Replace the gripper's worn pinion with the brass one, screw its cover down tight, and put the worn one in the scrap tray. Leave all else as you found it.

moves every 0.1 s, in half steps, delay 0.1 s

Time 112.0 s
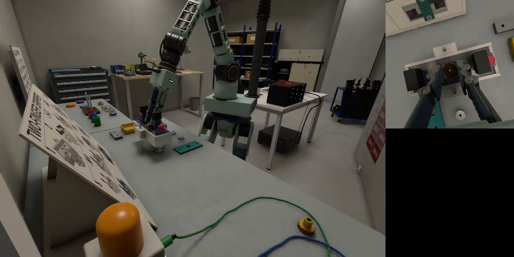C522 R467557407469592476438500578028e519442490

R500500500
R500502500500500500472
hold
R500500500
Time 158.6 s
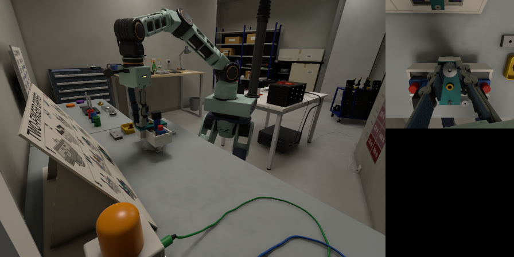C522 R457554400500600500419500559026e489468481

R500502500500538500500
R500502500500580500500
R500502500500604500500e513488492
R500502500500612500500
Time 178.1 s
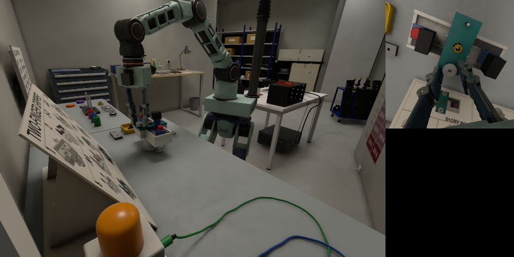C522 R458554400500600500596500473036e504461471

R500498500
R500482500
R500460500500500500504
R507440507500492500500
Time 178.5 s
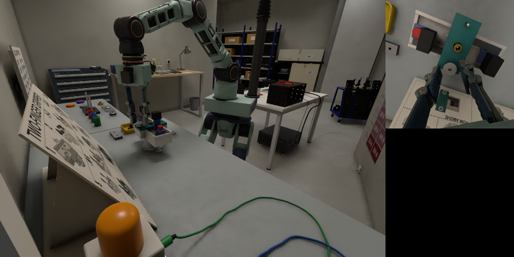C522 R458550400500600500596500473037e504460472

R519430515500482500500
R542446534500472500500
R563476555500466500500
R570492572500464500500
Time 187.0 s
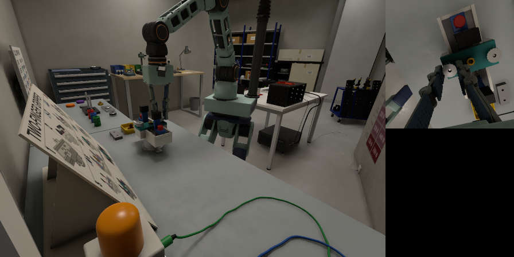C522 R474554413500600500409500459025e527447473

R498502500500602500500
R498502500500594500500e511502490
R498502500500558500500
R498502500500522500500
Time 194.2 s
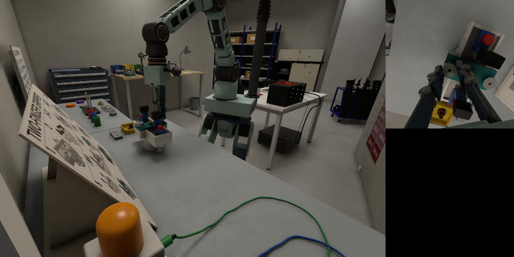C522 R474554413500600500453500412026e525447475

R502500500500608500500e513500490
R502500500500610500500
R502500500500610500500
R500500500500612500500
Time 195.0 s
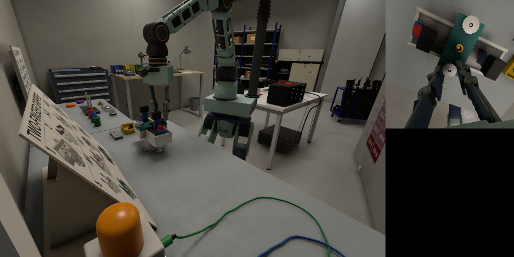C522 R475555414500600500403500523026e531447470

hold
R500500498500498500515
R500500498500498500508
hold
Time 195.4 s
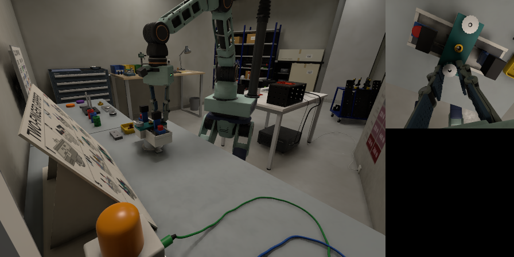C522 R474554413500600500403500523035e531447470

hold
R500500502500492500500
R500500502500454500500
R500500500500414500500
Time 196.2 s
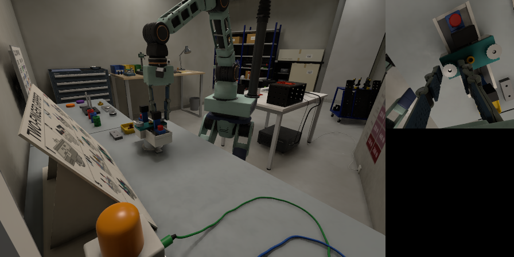C522 R475554413500600500425500434034e526447474

R500500500500390500500
R500500500500392500500e476500516
R500500500500392500500
R498500500500388500500
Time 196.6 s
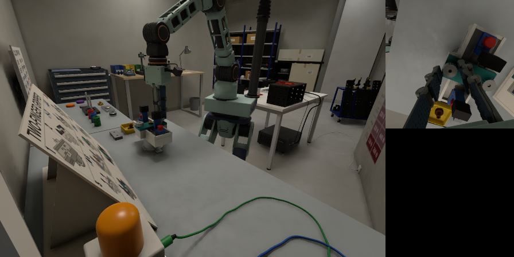C522 R474554413500600500498500400034e522446477

R500500500500390500500
R500500500500390500500
R500500500500390500500
R500500500502392500500
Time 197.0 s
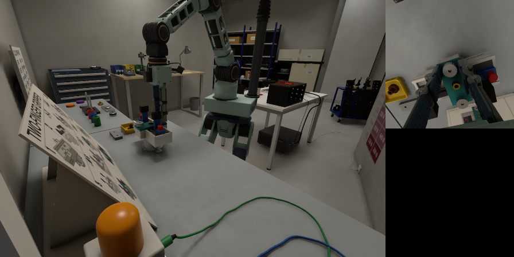C522 R474554413500600499572500430034e519447480

R500500500502388500500
R500500500500390500500
R500500500500390498500
R500500500500392500500
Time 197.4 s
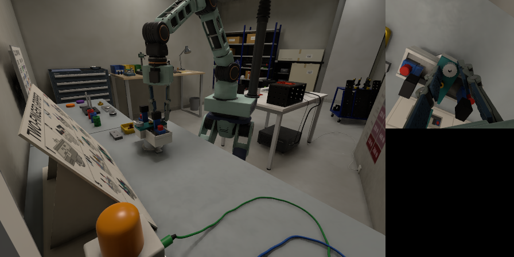C522 R474554413500600500600500497034e516447482

R500502500500392500500
R502500500500390500500e475508518
R500500500500392500500
R500500500500392500500
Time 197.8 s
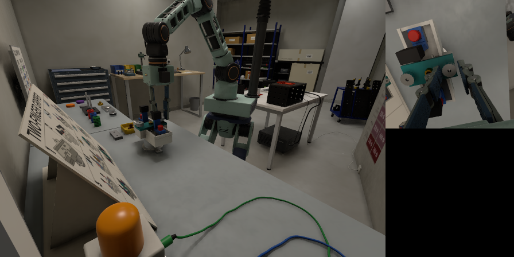C522 R474554413500600500563500578034e510449486

R502500500500390500500
R500500500500390500500
R498500500500388500500
R500500500500392498500
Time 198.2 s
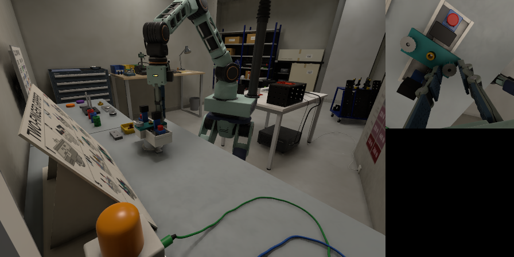C522 R474554413500600500484500599034e505451489

R500500500500394500500
R500502500500400500500
R500500500500438500500
R500500500500476500500
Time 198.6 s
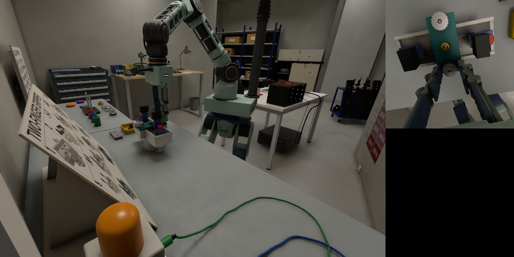C522 R474554413500600500426500567034e500453492

hold
R500500500500502500465
R500500500
hold
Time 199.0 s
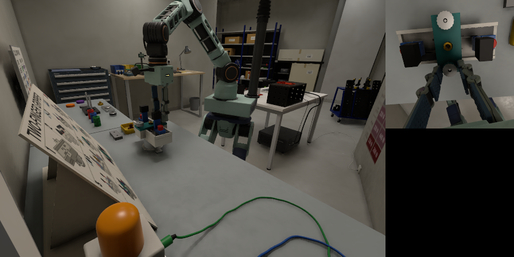C522 R474554413500600500425500566027e500453492

hold
hold
hold
R500500500500508500500
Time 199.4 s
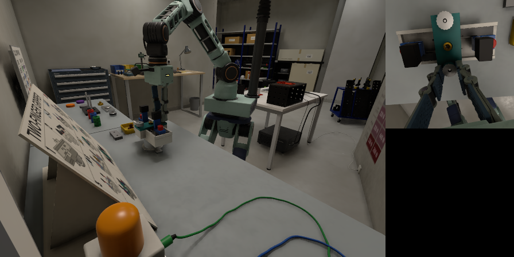C522 R474554413500600500425500566026e500453492

R500500500500546500500
R500500500500586500500
R500500500500606500500
R500500500500610500500e520490487
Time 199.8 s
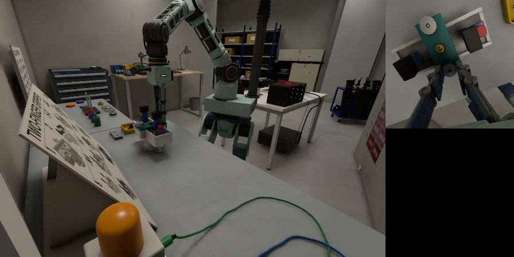C522 R474554413500600500470500595026e504451490

R500500500500608500500
R500500500500608500500
R500500500500610500500
R500500500500612500500
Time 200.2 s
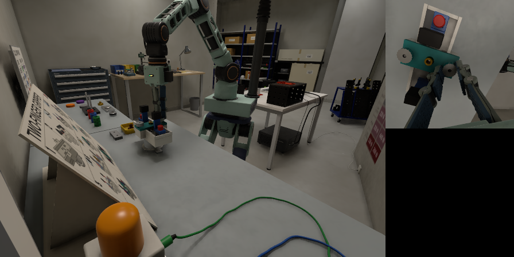C522 R474554413500600500540500592026e507450487

R500500502500610500500
R500500502500610500500
R500500502502610500500
R500500502502608500500
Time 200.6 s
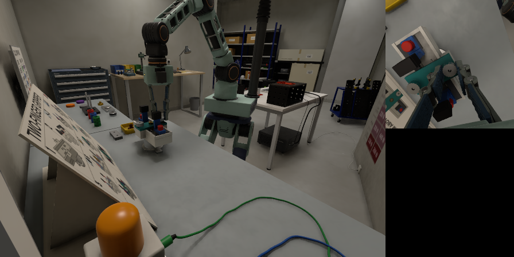C522 R474554413500600499597500522026e514448483

R500500502502610500500
R500500502500610500500
R500500502500610500500
R500500502502610500500
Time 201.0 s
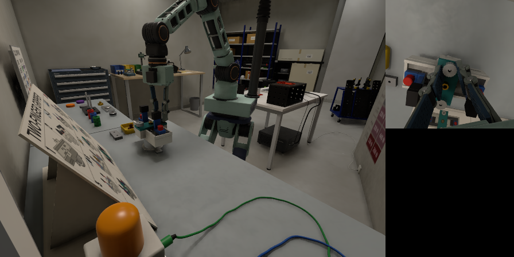C522 R474554413500600499582500443026e518447480

R500500502502608500500
R500500502500608500500
R500500502500608500500e513498492
R500500502500610500500
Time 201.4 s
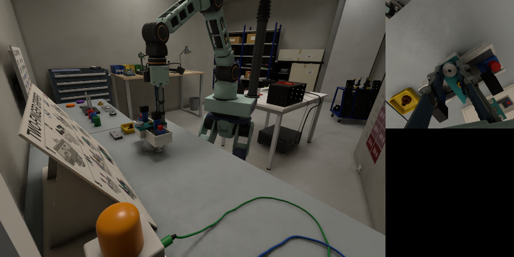C522 R474554413500600500514500401026e522446477

R500500500500610500500
R500500500500610500500
R500500500500608500500
R500500500500610500500
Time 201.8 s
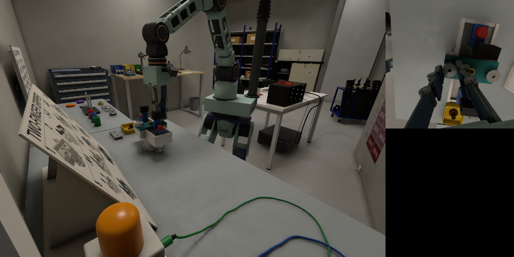C522 R474555413500600500436500423026e525446475

R500500500500610500500
R500500500502610500500
R500500500502610500500
R500500500500604500500
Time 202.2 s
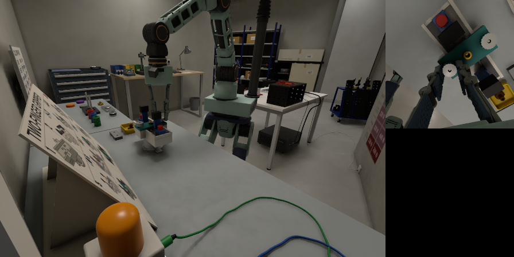C522 R474555413500600500400500495026e529447471

R500500500500562500500
R500500500500522500500
hold
hold
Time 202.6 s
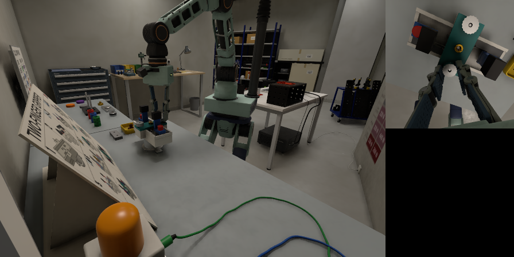C522 R474555413500600500403500523026e531447470

R500500500500500500515
R500500500500500500509
hold
hold
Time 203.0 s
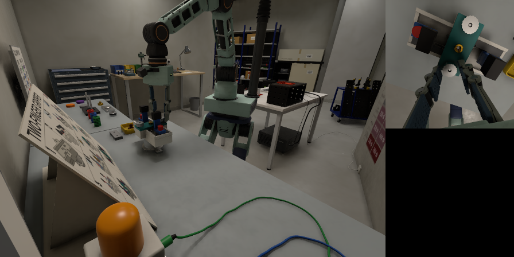C522 R474555413500600500403500523035e531447470

R500500500500492500500
R500500500500454500500
R500500500500412500500e480496517
R500500500500394500500
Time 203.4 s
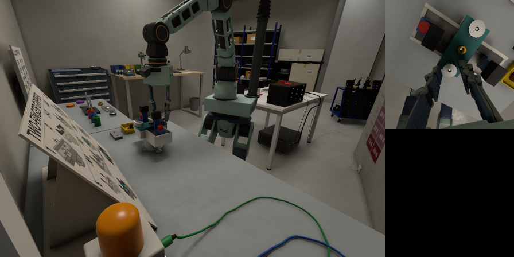C522 R475555413500600500400500500035e530447470

R500500500500392500500
R500500500500388500500
R500498500500390500500
R500498500500392500500
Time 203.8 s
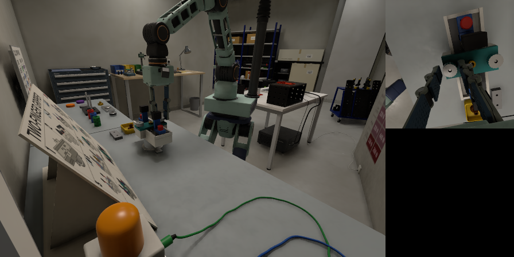C522 R474555413500600500440500420035e525446475

R500500500500390500500
R500502500500390498500
R500500500500388498500
R500500500500390500500
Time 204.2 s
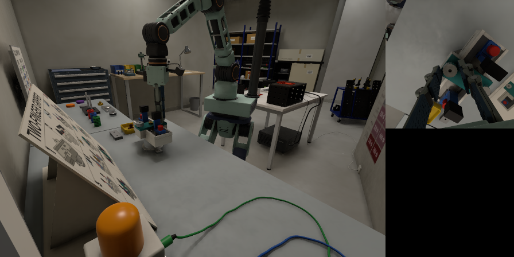C522 R474555413500600500508500400035e522446477

R500500500500390500500
R500500500500390500500
R500500500500392500500
R502500500500392500500e476504516
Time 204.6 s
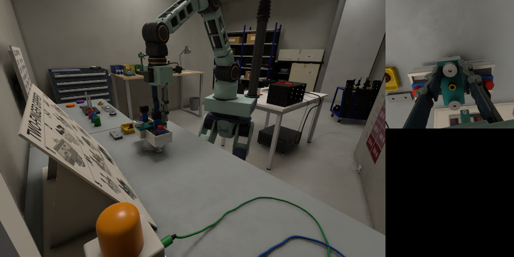C522 R474554413500600500585500447035e518447480

R500500500500390500500
R498500500500392500500
R500502500500392500500
R500502500500390500500
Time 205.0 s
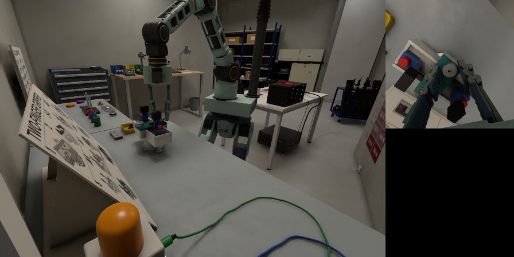C522 R474554413500600500596500527035e513448484

R500500500500390500500
R500500500500392500500
R500500500500392500500
R500500500500390500500
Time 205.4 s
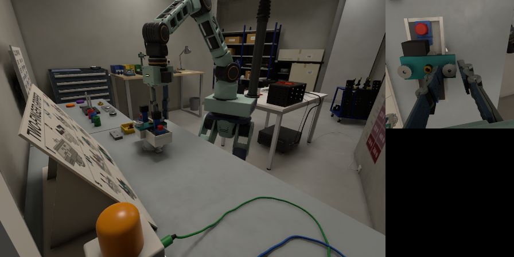C522 R474555413500600500545500589035e509449487

R500500500500390500500
R500500500500390500500e471514519
R500502500500390500500
R500500500500392500500
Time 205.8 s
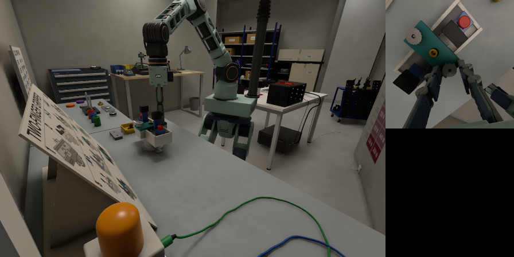C522 R474554413500600500465500594035e503452490

R502500500500398500500
R500500500500436500500
R500502500500478500500
R500500500
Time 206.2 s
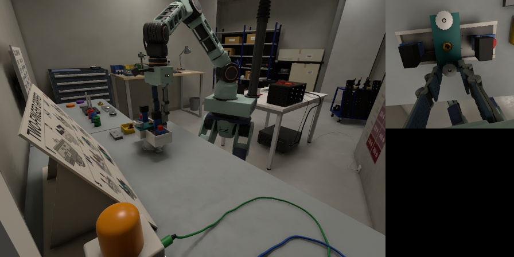C522 R474555413500600500425500566035e500453492

R500500500500500498465
hold
hold
hold
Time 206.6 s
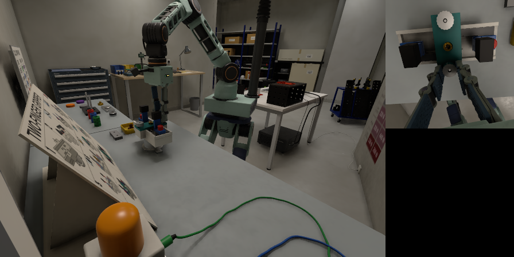C522 R474555413500600500425501566026e499454492

hold
hold
R502500500500508500500
R502500500500546500500
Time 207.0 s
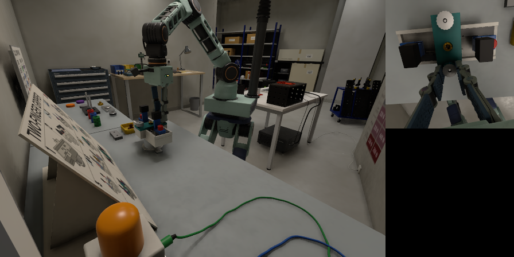C522 R474555413500600500426500568025e499454492

R502500500500586500500
R500500500500606500500
R500500500502608500500
R500500500502608500500
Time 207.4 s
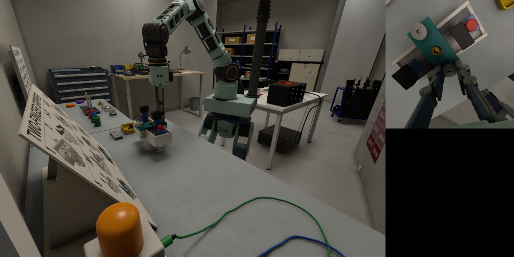C522 R474555413500600500490501599025e505451489

R500500500502610500500
R500500500502610502500
R500500500502608500500
R500500502502608500500
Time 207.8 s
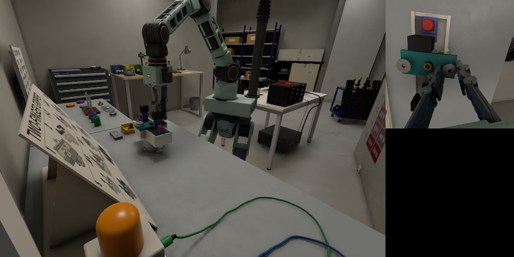C522 R474555413500600500558500581025e509449486

R500500502502612500500
R500500502502610500500e515496490
R500500502502608500500
R500500502502610500500
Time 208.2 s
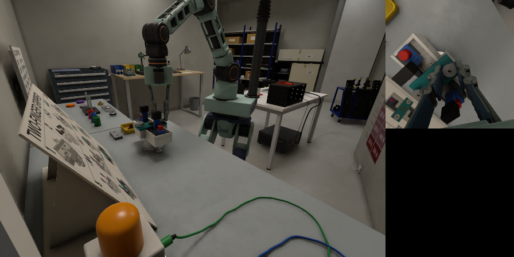C522 R474555413500600500600500501025e515447483

R500500502500610500500
R500500502500610500500
R500500502500610500500
R500500502500610500500
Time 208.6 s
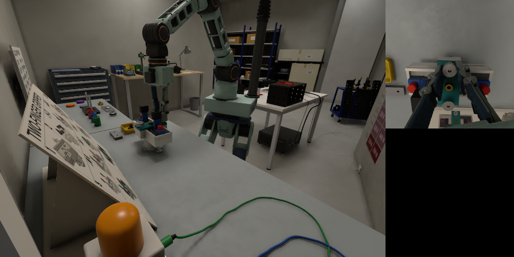C522 R474555413500600500569500428025e519447480

R500500502500610498500
R500498502500612498500
R500498500500608500500
R500498500500610500500
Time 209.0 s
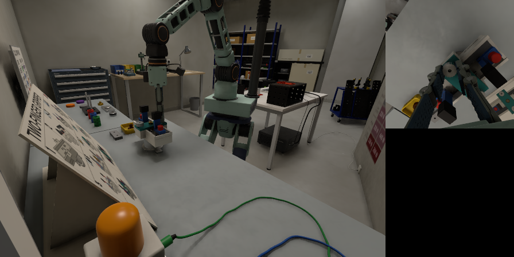C522 R474555413500600500503500400025e522447477

R500498500500610500500
R500498500500610500500
R500498500500608500500
R500498500500610500500e513500490
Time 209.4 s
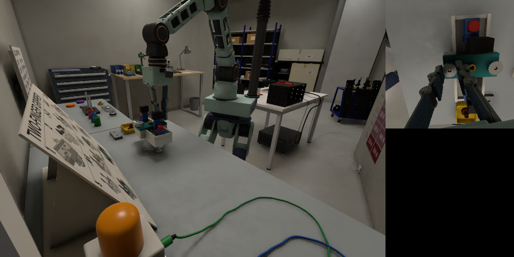C522 R474555413500600500422500438025e527447473

R500498500500608500500
R500498500500610500500
R500498500500604500500
R500498500500564500500
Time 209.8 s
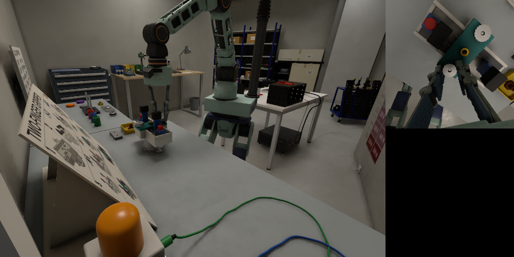C522 R474555413500600500401500514025e530447471

hold
hold
R500498500500500500500
R500498500500500500515
R500498500500500500510
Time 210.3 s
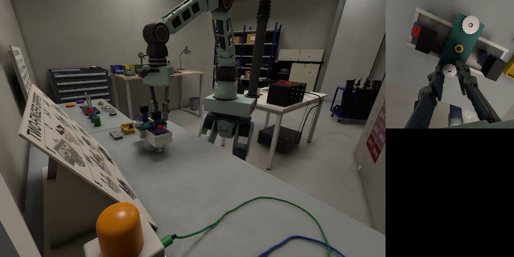C522 R474555413500600500403500523025e530447470

hold
hold
R500502500500492500500
R500502500500456500500
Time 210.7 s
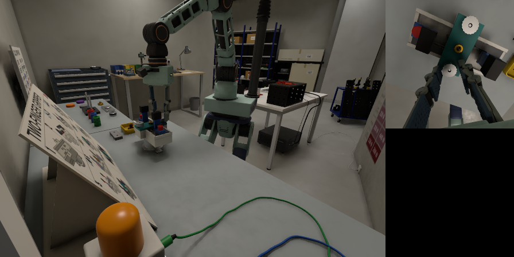C522 R474555413500600500403500522035e530447470

R500500500500416500500
R500500502500396500500
R500500500500394500500
R500500500500396500500
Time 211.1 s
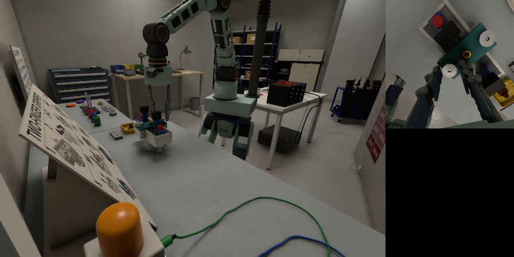C522 R475555414500600500408500462035e527447473

R500498500500394500500
R500498500500396500500
R500500500500396500500
R500500500500396500500
